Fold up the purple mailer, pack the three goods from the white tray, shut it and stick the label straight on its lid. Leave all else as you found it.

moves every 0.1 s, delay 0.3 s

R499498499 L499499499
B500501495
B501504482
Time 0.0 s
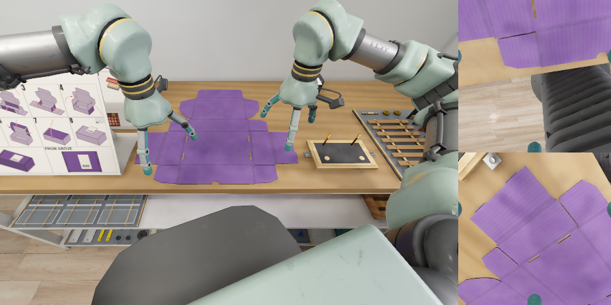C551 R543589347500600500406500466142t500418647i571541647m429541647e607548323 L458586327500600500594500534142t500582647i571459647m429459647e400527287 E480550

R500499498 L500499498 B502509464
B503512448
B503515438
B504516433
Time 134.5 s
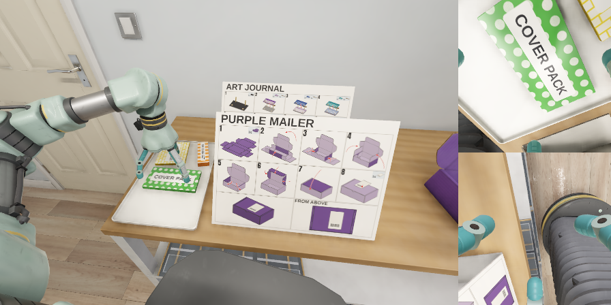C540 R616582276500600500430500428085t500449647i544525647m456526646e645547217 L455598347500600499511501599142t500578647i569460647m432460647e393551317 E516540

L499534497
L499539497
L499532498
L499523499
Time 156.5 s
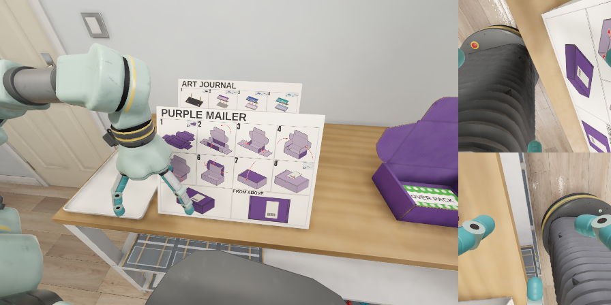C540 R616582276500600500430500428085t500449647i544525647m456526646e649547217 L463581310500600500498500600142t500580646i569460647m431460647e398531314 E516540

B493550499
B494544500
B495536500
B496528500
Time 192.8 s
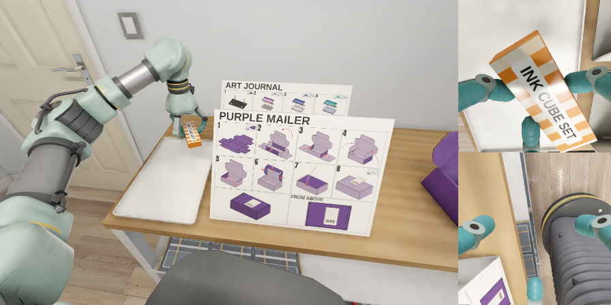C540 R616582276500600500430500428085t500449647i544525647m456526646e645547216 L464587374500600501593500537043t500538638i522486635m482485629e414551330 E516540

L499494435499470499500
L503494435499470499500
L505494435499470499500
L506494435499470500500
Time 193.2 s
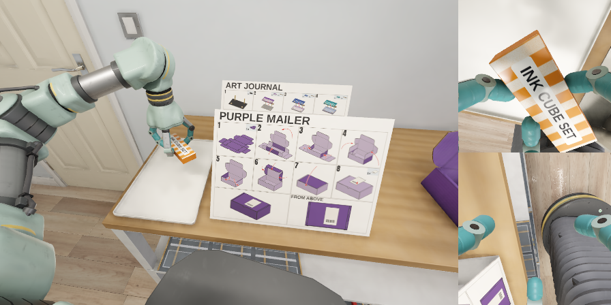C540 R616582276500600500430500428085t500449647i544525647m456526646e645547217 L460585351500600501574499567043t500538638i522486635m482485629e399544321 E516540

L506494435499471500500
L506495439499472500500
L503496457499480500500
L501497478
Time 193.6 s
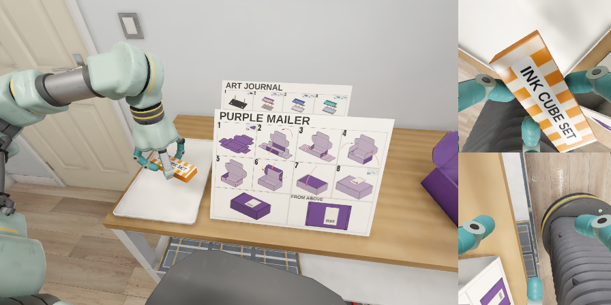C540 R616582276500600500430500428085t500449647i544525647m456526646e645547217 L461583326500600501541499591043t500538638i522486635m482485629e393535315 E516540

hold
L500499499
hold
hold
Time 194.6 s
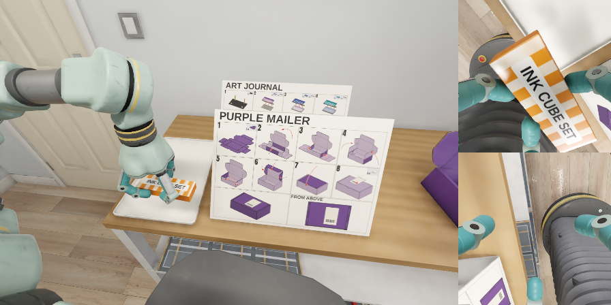C540 R616582276500600500430500428085t500449647i544525647m456526646e645547217 L463582312500600500521500598043t500538638i522486635m482485629e393531314 E516540

B501488501
B502481502
L503498499500500500500 B502475503
B503469504
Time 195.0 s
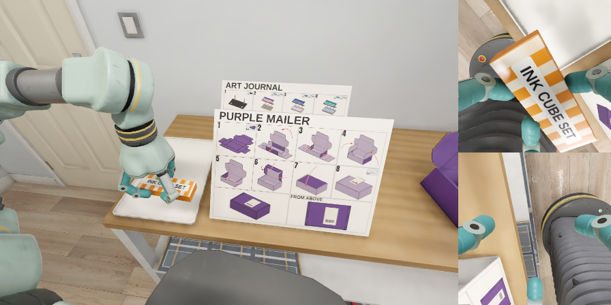C540 R617582276501600500430501428085t500449647i544525647m456526646e646547217 L463582312500600500521500598043t500538638i523486636m482485630e394531314 E516540

B504463504
B504457505
L501499499 B505452505
B505447506
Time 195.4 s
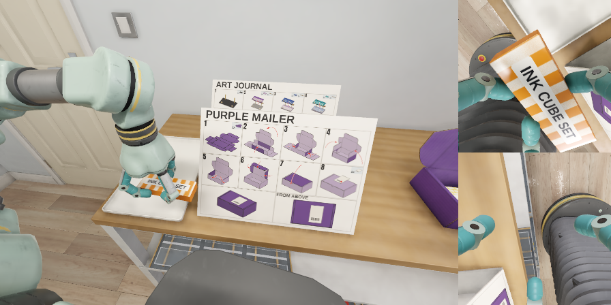C540 R616582276501600500430500428085t500449647i544525647m456526646e644547217 L463582312500600500521500598043t500538638i523486636m482486630e392531314 E516540

B506443506
B506439507
B507435507
B507432508
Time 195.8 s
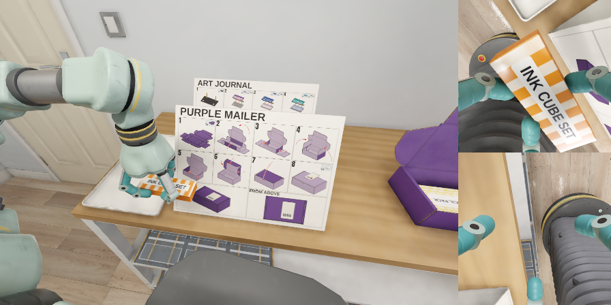C540 R616582276501600500430500428085t500449647i544525647m456526646e643547217 L463582312500600500521500598043t500538638i523486636m482486630e391531314 E516540

B507430508
B507428508
B508426508
B508426509
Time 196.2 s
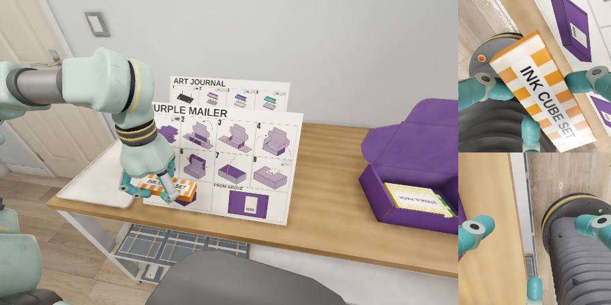C540 R616582276500600500430500428085t500449647i544525647m456526646e646547217 L463582312500600500521500598043t500538638i523486636m482486630e393531314 E516540

B508426509
B507426508
B507427508
B507429508
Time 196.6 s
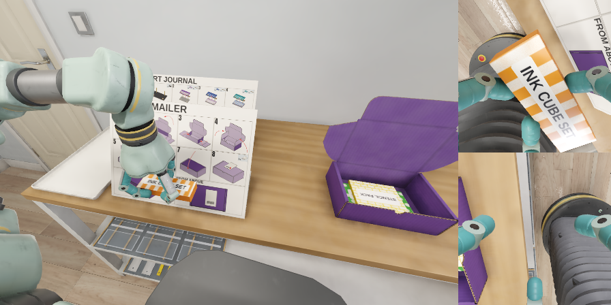C540 R616582276500600500430500428085t500449647i544525647m456526646e641547217 L463582312500600500521500598043t500538638i523486636m482486630e390531315 E516540

B507431508
B507434508
B507437507
B506441507
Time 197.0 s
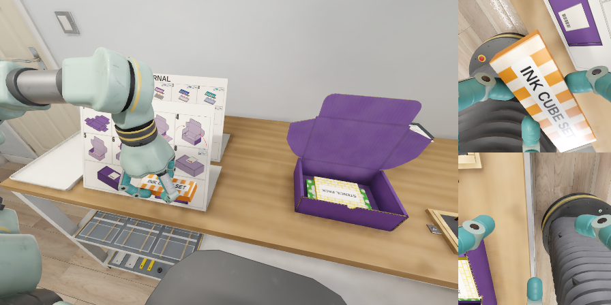C540 R616582276500600500430500428085t500449647i544525647m456526646e642547217 L463582312500600500521500598043t500538638i523486636m482486630e390531315 E516540

B505445506
B505450506
B505455505
B504461504
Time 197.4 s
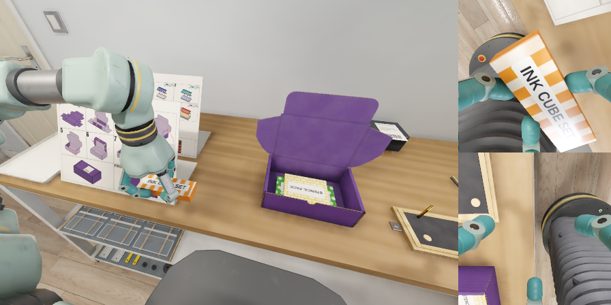C540 R616582276500600500430500428085t500449647i544525647m456526646e642547217 L463582312500600500521500598043t500538638i523486636m482486630e390531314 E516540

B503467504
B503473503
B502478503
L498499499 B501485502
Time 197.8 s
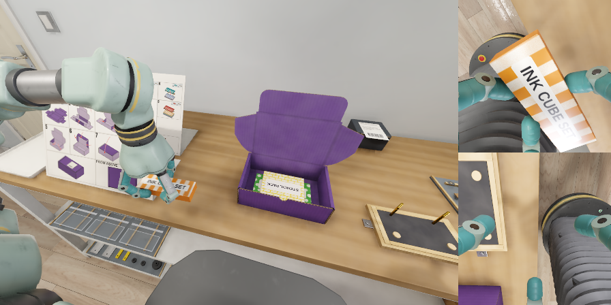C540 R616582276500600500430500428085t500449647i544525647m456526646e643547217 L463582312500600500521500598043t500538638i523486636m482486630e391531314 E516540

B501492501
hold
hold
hold
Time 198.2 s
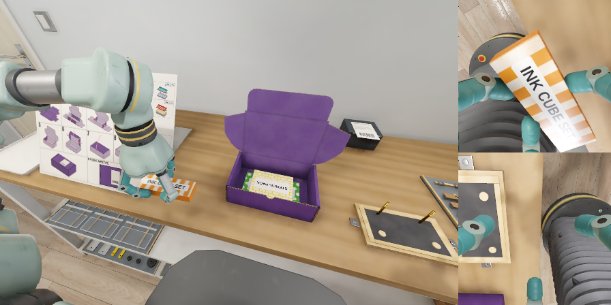C540 R616582276500600500430500428085t500449647i544525647m456526646e644547217 L463582312500600500521500598043t500538638i523486636m482486630e392531314 E516540

hold
hold
R500499499 E493501
E474505
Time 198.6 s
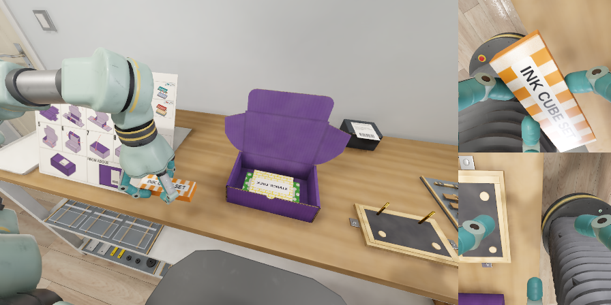C540 R616582276500600500430500428085t500449647i544525647m456526646e646547217 L463582312500600500521500598043t500538638i523486636m482486630e394531313 E516540

E450508
E436511
L499499499 E443509
hold
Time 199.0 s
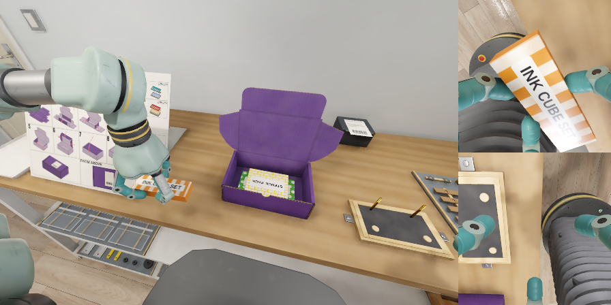C541 R614582282500600500434500425085t500449647i544525647m456526646e646546224 L459582310500600500516500599043t500538638i523486636m482486630e389531308 E513540

hold
hold
hold
hold
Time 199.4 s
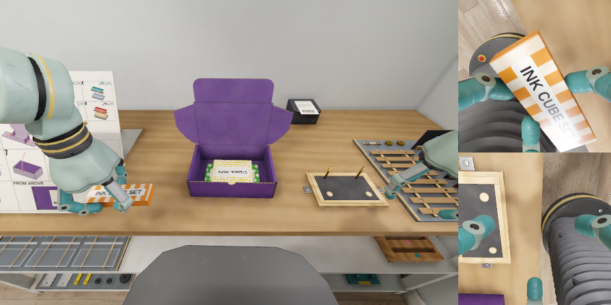C543 R599581306500600500452500412085t500449647i544525647m456526646e643546256 L442581299500600500494500600043t500538638i523486636m482486630e374530282 E501542

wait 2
L517501512
L535502524500501500500
L549504534500502500500
L551504536500502500500
L551504535
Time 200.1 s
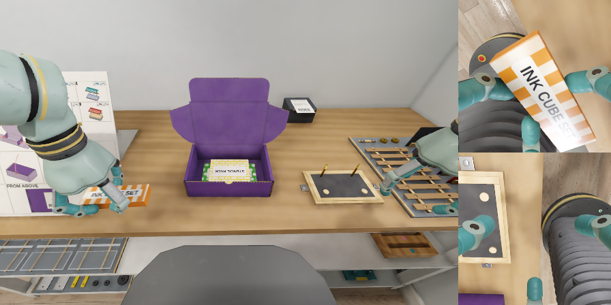C543 R598581307500600500453500412085t500449647i544525647m456526646e643546258 L442581300500600500493500600043t500538638i523486636m482486630e375530282 E500543

L550504535501502499500
L549504535501502499500
L548504536501502499500
L547504538501502500500
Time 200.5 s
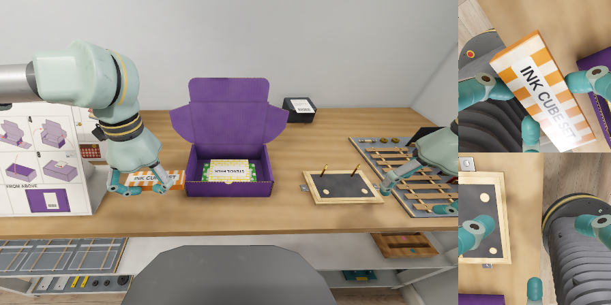C543 R598581307500600500453500412085t500449647i544525647m456526646e642546258 L460583312499600499495501600043t500538638i523486636m482486630e391528299 E500543

L546504539501502500500
L546504540501502500500
L544505539501502499500
L539512534501502499500
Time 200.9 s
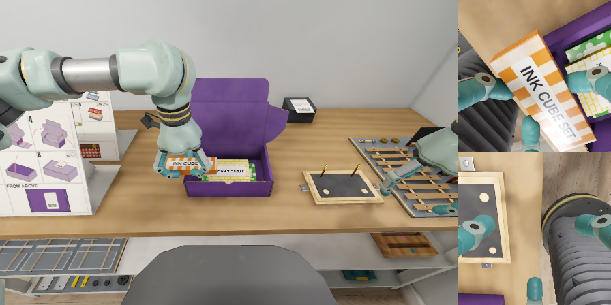C543 R598581307500600500453500412085t500449647i544525647m456526646e642546258 L480586327499600499498501600043t500538638i523486636m482486630e414530313 E500543

L531521527
L518531516
L507537508
L500537502
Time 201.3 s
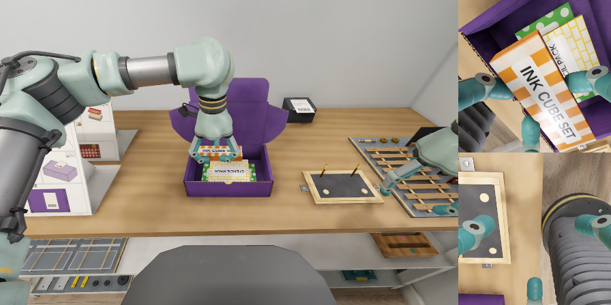C543 R598581306500600500453500412085t500449647i544525647m456526646e642546257 L494588340499600499500501600043t500538638i523486636m482486630e427533318 E500543

L498533499
L498525498
L499518498
L499509499
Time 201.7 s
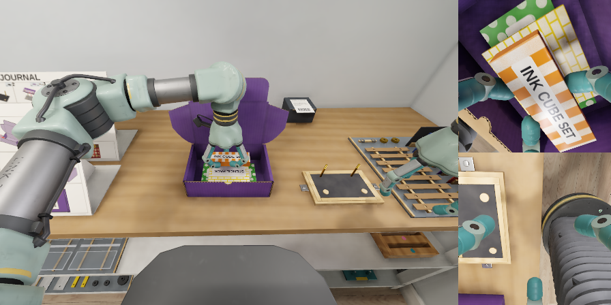C543 R598581306500600500453500412085t500449647i544525647m456526646e642545257 L499600344500600500500500600043t500538638i523486636m482485630e432543321 E500543

hold
L499499499
hold
hold
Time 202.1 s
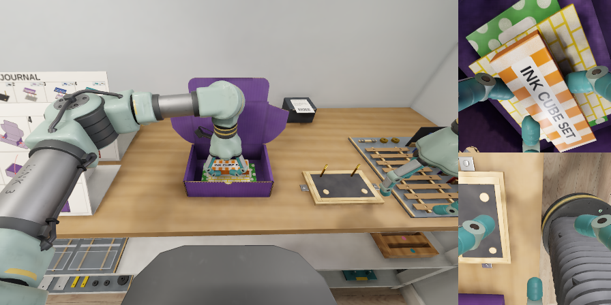C543 R598581306500600500453500412085t500449647i544525647m456526646e642545257 L499608344500600500500500600043t500538638i523486636m482485630e432549321 E500543

hold
hold
L498498499
Li503509498m500512496
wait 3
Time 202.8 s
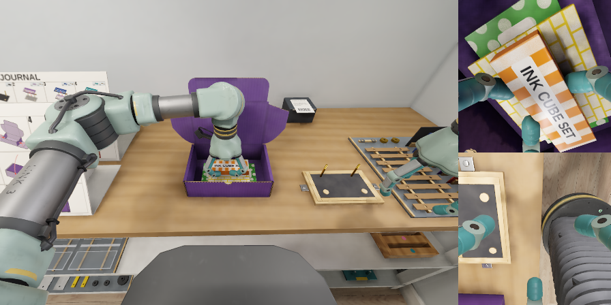C543 R598581306500600500453500412085t500449647i544525647m456526646e642546257 L498609344500600500500500600043t500538638i523486636m482485630e432549321 E500543

Lt500491497i500503500m501504499
Lt500499500i500500501m500500501
Lt500501501i501499500m498499500
Lt500504503i503499499m497499500
Lt500505504i504499499m496499499
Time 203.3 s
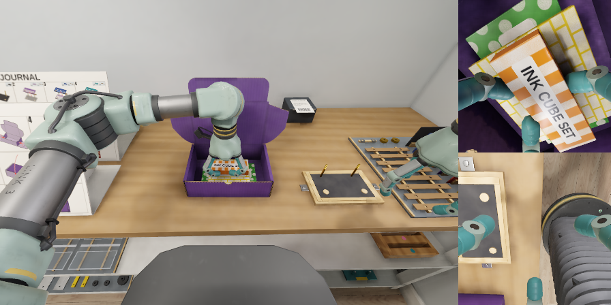C543 R598581306500600500453500412085t500449647i544525647m456526646e642546257 L498609344500600500500500600043t500539638i524486636m483485630e431549321 E500543

Lt500508506i510495503m489496508
Lt500507506i511494510m487495514
Lt500501504m489497512
Lt500496502i506497507m491497509
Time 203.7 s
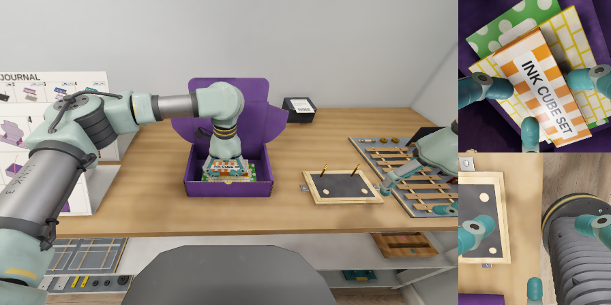C543 R598581306500600500453500412085t500449647i544525647m456526646e642545257 L498608344500600500500500600050t500543641i526485636m480484630e431549321 E500543

Lt500498501i502499503m494499504
Lt500496498
Lt500498498
Lt500499499
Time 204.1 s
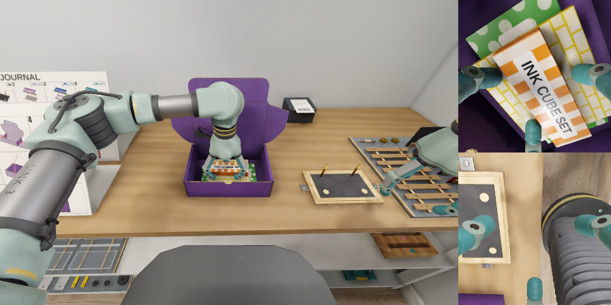C543 R598581306500600500453500412085t500449647i544525647m456526646e642545258 L498608344500600500500500600071t500547647i537478645m466479644e431549321 E500543

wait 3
L499483499
L499467499
L498454499
L495454496
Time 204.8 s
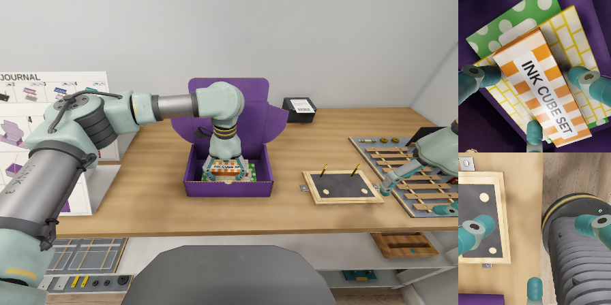C543 R598581306500600500453500412085t500449647i544525647m456526646e642546258 L498608344500600500500500600072t500544646i538478647m462478646e431549321 E500543

L486461489
L478470482
L480483484
L489491491
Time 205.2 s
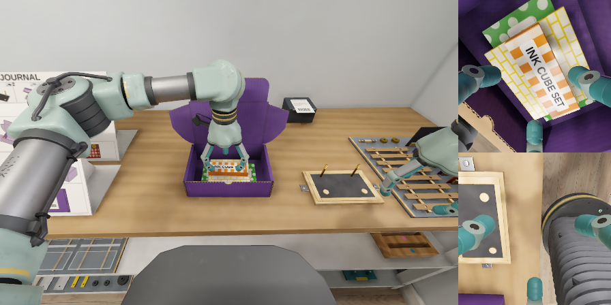C543 R598581306500600500453500412085t500449647i544525647m456526646e642545257 L498596344500600500500500600072t500544646i538478647m462478646e431539320 E500543

hold
L500499499
hold
R497497500500498501500t500504500i496498500m504498500 L497498499500501499500t500495496i496502495m503502495
